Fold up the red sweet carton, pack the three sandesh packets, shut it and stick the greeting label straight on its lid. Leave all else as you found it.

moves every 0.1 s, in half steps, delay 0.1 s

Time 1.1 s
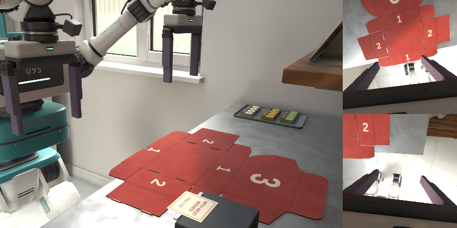C518 R436562403500600500443500418128e368507373 L508548468500600500443500418128e473498532

hold
R500494500 L500494500
R500480500e500482500 L500480500e500482500
R500464500e500464500 L500464500e500464500
R500456500e500456500 L500456500e500456500
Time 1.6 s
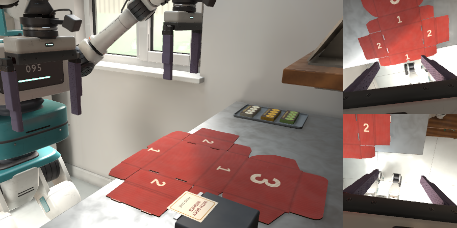C518 R436558403500600500443500418128e368502373 L508543468500600500443500418128e473494532

R500460500e500458500 L500460500e500458500
R500470500e499464498 L500470500e501464502
R500486500 L500486500e501480502
hold
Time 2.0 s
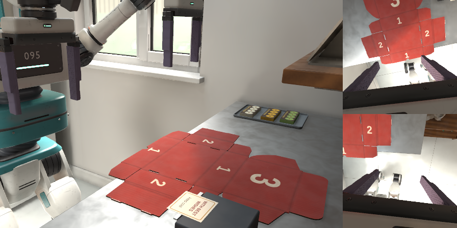C518 R436551403500600500443500418128e368496373 L508536468500600500443500418128e473487532

hold
hold
hold
B499500502
B495500511
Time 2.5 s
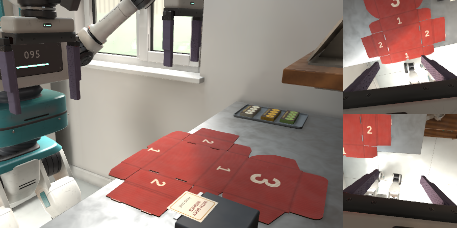C518 R436551403500600500443500418128e368495373 L508537468500600500443500418128e473487533

B489500524
B483499537
R500498504 L498498505 B477499548
B472499557
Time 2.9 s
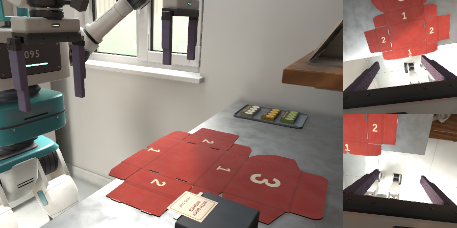C518 R438551412500600500450500413128e375495378 L505537483500600500450500413128e462487547

L499498503 B469498564
B467498570
R500500500 B466498574
B466498574
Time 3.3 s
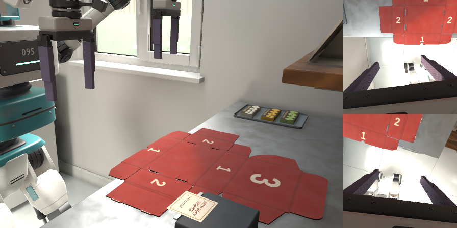C518 R441551435500600500469500405128e386495389 L491537518500600500469500405128e435487573

B466497572
L500500500 B468498568
B471498562
B475499553
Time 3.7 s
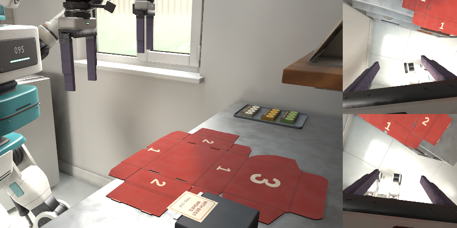C518 R439551456500600500488500401128e393495398 L472536547500600500488500401128e411487588

R501500497 L501500497 B480499542
B486499531
L503500496 B492500519
B499500508
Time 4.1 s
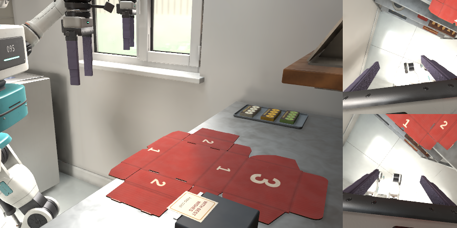C518 R435551471500600500501500400128e397495407 L455536565500600500501500400128e390487597

R501502497 L504502498 B509500511
B523500525
R504502503 L504502503 B537501541
R505502506 B547503553
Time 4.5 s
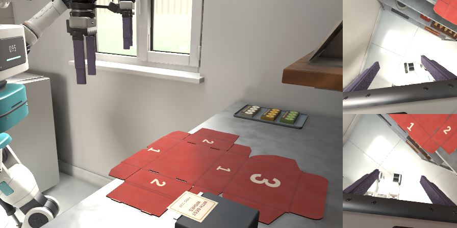C518 R442551477500600500508500400128e413495413 L457536573500600500508500400128e391487602

L502504504 B554504562
B559504567
R501500502 L498500501 B559503568
B555503564
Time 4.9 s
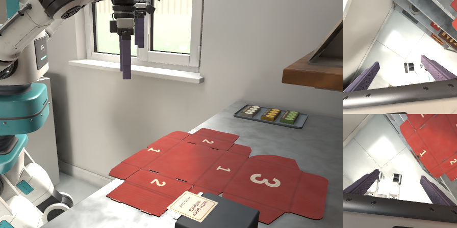C518 R466551499500600500524500403128e444495428 L465537596500600500524500403128e394487612

B548503556
B539502544
L499498498 B526501530
R498498496 B512500515
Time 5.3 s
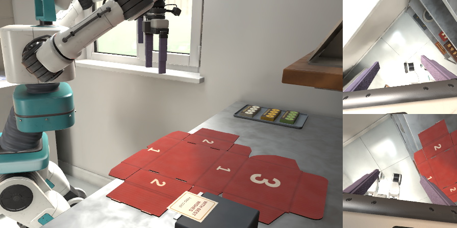C518 R488551528500600500542500409128e481495455 L469537623500600500542500409128e396487626

R496498493 L499496494 B507500498
L498496496 B515500480
B531499464
L510506502 B545498451
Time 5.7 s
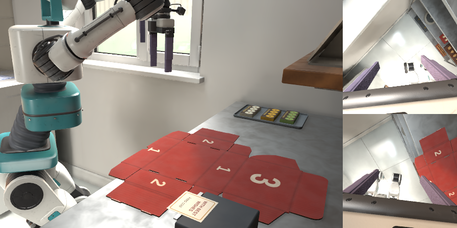C518 R493551527500600500539500408128e484495452 L476536622501600500539500408128e408487628

B553497442
B557497437
B557497437
R499500498 B553497442
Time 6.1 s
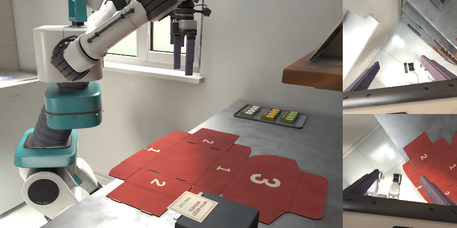C518 R513551516500600500525500403128e491495445 L511537613500600500525500403128e440487629

R499500498 B544498451
B532499464
B518499480
R497498504 L495498503 B504500491
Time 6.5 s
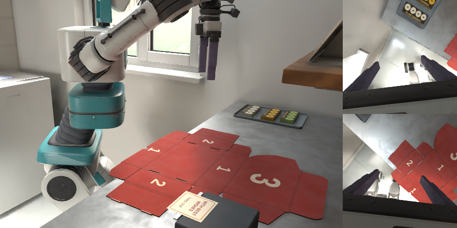C518 R532552502500600500509500400128e499496435 L546537598499600500509500400128e479487625

R497498504 L495498503 B496500489
B493500477
L501498497 B491500463
R502502495 B489501451
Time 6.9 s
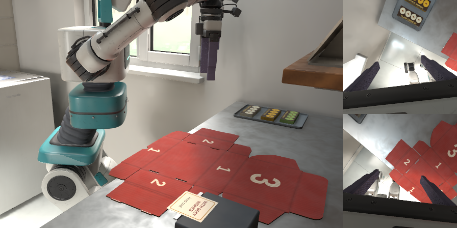C518 R529551499500600500505500400128e494495433 L546537594500600500505500400128e480487623

B487501441
R497498499 L499500498 B486501434
B484501429
B484501427
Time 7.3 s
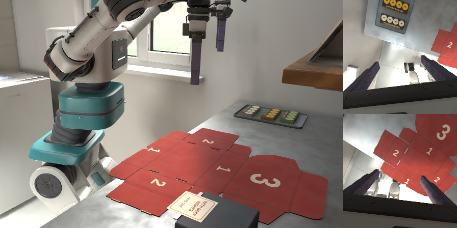C518 R515551478500600500485500401128e463496419 L551537567500600500485500401128e493487608

B484501427
B484501430
B485501436
B487501444
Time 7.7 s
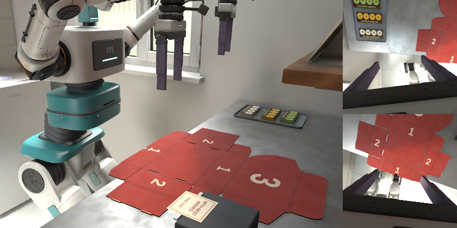C518 R497551461500600500466500406128e439496414 L550537542500600500466500406128e500487595

B490501454
B492500465
L501500502 B495500478
R501500502 L501500502 B498500491
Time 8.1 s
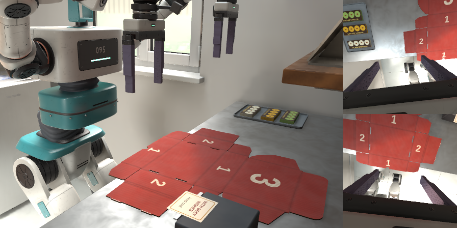C518 R482551451500600500452500412128e417496414 L546537523500600500453500412128e504487583

R504500503 L502500504
hold
hold
hold
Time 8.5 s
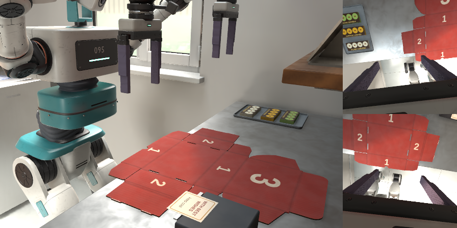C518 R480551451500600500451500413128e416496414 L546537522500600500451500413128e505487582

L500500500
hold
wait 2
R507508487500500500481 L494512488500500500481
R515518472500500500461 L485526472498500501462
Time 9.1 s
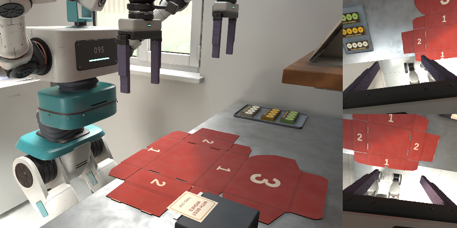C518 R480551450500600500451500413128e416496414 L546536522500600500451500413128e505487582

R525530453 L477544451496500502500
R533540438500500500460 L470558437496500502460
R538546429500500500465 L465564428495500503460e509510466
R539548424500500500464 L463566424495500503460e508512462
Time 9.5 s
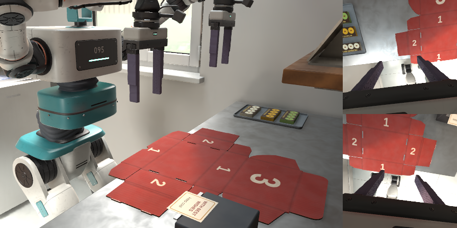C518 R486559439500600500451500413076e418502411 L540547510499600498451498413083e507489577

R539548424 L464566426495500503476e510516459
R540548425499500498481 L464568426495500503478e511518456
R541546427 L464566426493500504500e509520452
R540548425497502499480 L464566426493502504481
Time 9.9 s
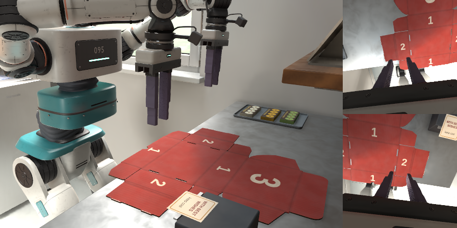C518 R495569422500600501451501413032e422509410 L532562494497600494451494413032e509493567

R540548425 L464566426495502503500
R540546425499500498488 L464566426495500503486
R539546428 L465564428495500503500
R538542433 L468560433495500503500e497528445
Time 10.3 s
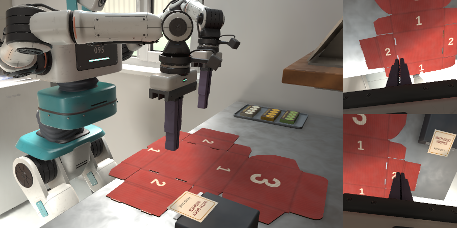C518 R503578408499600501451500413000e428515411 L525575479495599491451490413000e510498557

R530532449 L475546448494500501500
R518520466 L484530465
R510508484 L491514482
L497504495
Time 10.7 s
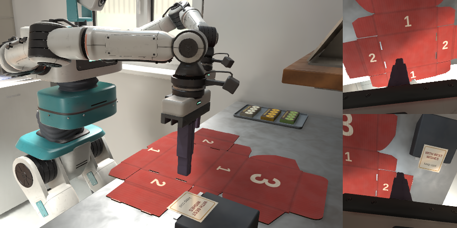C518 R509586396500600501450501413000e436521415 L519586468493599488451487414000e509504548

hold
hold
hold
R500500500
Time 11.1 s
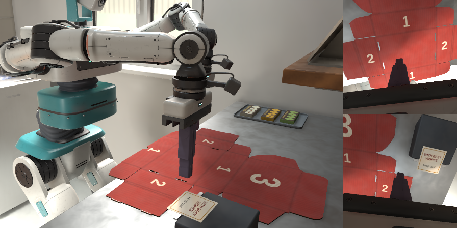C518 R509586395500600500451500413000e437521415 L519586467494599488451486414000e509504547

R500506500 L500508500
R502518499 L502520499
R503536496 L503540496
R504550494 L504560494
R504552494 L504568494
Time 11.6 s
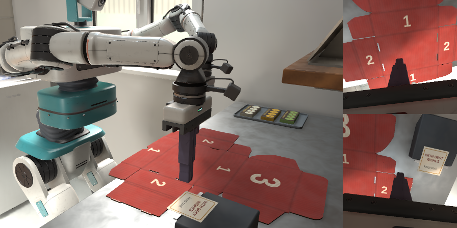C518 R510590395500600500451500413000e437523415 L519591467494599488451486414000e510506546

R504540494 L504564494
R503524496 L503552496e503524487
L502538499e500514491
L500524500
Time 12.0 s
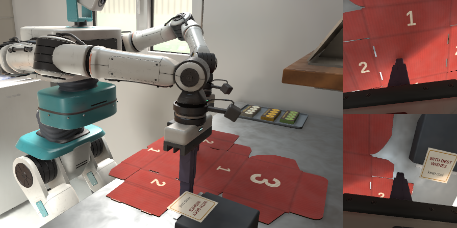C518 R510599394500600500451500413000e438528415 L520605465493599488451486414000e511514543

L500524500
L500526500501500502500
hold
hold
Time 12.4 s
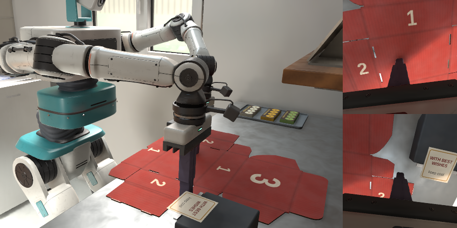C518 R510599394500600500451500413000e438528415 L520605465493599488451486414000e511514543

hold
hold
R503504496
R504504495
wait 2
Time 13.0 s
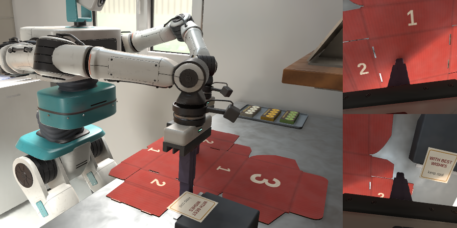C518 R510599394500600500450500413000e439528415 L520605465493599488451486414000e511514543

R502504499
hold
R504512500
R504520500
R504528503
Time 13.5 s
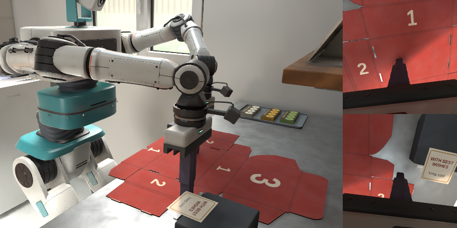C518 R510600394500600500451500413000e439529415 L520605465493599488451486414000e511514543

R504534503
R504530500
R504518500
R507510505
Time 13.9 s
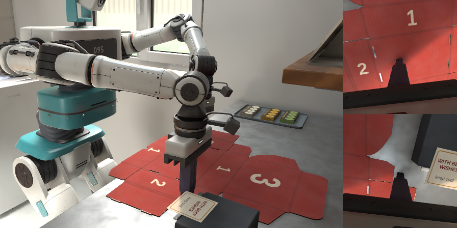C518 R511606395500600500450500413000e439532415 L520605465493599488451486414000e511514543

R508506512
R509504513
R509504509
R506500504
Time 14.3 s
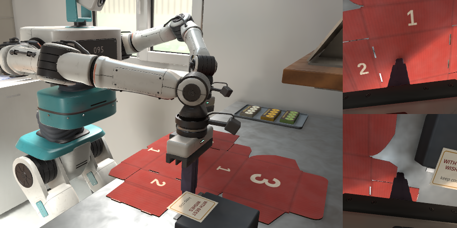C518 R512606397500600500450500413000e440532416 L520605465493599488451486414000e511514543

R505494502
R506484504
R507476505
R510468511e504474507
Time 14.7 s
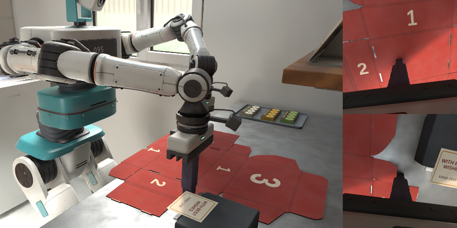C518 R512604397500600499450499413000e440531416 L520605465493599488451486414000e511514543

R514462518e505474509
R520458526507500496500e505480509
R525462535512500494500
R530472545516498492500
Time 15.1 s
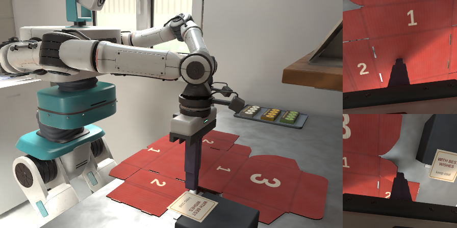C518 R514594401502600503450503413000e441525418 L520605465494599488451486414000e511514543

R534482552518498491500
R534498552516500492500
R533504551515500490500
R533514551516500492500
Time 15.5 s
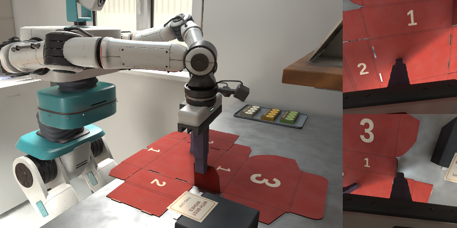C518 R521591413509599515451517414000e442526419 L520605465493599488451486414000e511514543

R532524549514500493500
R529536543511500495500
R522544534509500495500
R516550523
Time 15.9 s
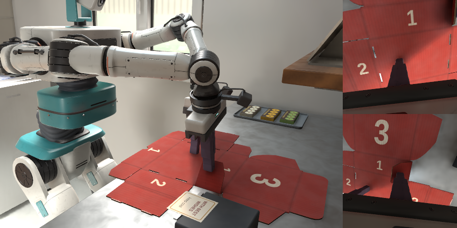C518 R526596422513597522452526416000e444529420 L520605465493599488451486414000e511514543

R512546514
R507530505
hold
hold
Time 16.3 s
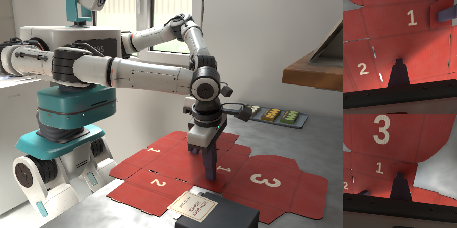C518 R528604425514596524452527416000e445534421 L520605465493599488451486414000e511514543

R501488493
R496470488498500501500
R486446485493500504500
R472432485490500507500
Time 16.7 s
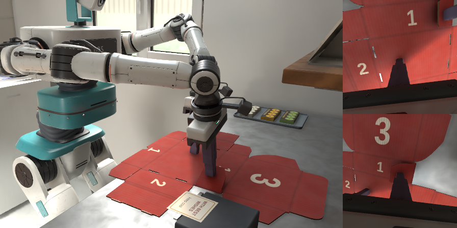C518 R526597423513597521452525416000e444530420 L520605465493599488451486414000e511514543

R454436485488500508500
R435452486488500508500
R418478490490500507500e429456453
R410500495492500506500e421472451
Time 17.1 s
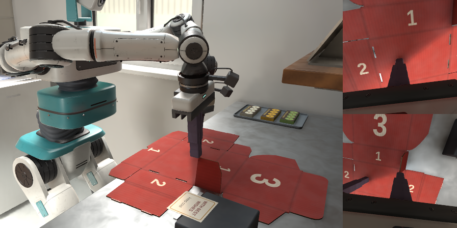C518 R515586421508599513451516414000e436522415 L520605465493599488451486414000e511514543

R404512498494500505500e417486453
R404518498496500505500
R402520498496500506500
R402520497495500507500
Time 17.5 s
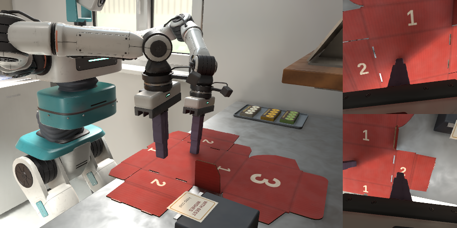C518 R490588421505600507451509414000e413518402 L520605465493599488451486414000e511514543

R406522497494500505500
R409528497496500505500
R421542500496500506500e443512486
R436554502495500507500e460510492
